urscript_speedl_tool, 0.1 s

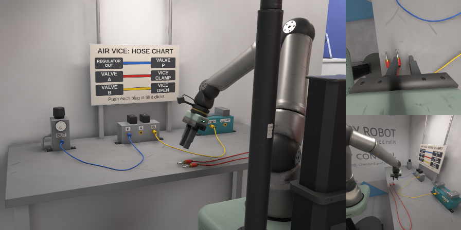R 50 367 1227, -39 90 -16, -36 1 93, 28. Base. Camera 438, 0 20 98, 100 -2 0

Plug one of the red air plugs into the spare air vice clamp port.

speedl(in_tool([-0.085, -0.051, 0.017, 0.06, 0.02, -0.24]), a=5)
rq_move(190)
set_base([0.000, 0.000, 0.00])
